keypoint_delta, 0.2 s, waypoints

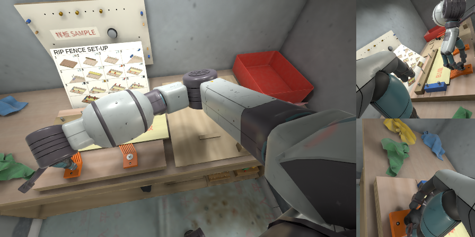R -411 564 209, 1 100 1, -88 1 48, 29, tips 23 33 153, 34 82 154, 9 83 154. L -711 412 186, 26 94 23, -71 35 -62, 119, tips 21 14 152, 30 -130 154, 6 -130 154. Base. Head -27 54. Camera 654, 0 81 59, 100 0 0

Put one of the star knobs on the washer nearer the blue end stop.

R500500500513499518485500479t499496500i499504500m500504500 L498501499501500500501500500i500500500m500500500 B500500500 E500500
